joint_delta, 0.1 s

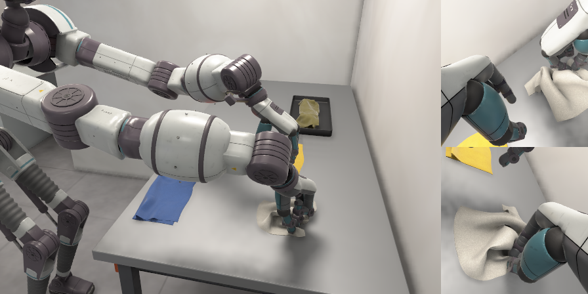R joints 110 18 -71 20 102 -64 -64, 1041 -260 879, 7 -5 -100, 57 82 -1, 0, tips 22 48 152, 25 67 153, 9 56 79. L joints 101 4 -54 60 33 -79 38, 975 -97 965, -1 0 -100, -100 8 1, 24, tips 21 -27 153, 22 -89 155, 8 -54 93. Torso joints 405. Base. Camera 1038 -982 1435, -22 87 -44, 97 24 0

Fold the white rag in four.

R500493500487501500493500t502518494i503484494m500500501 L500499500498500501499501t500501500i500500500m500500499 B500500500
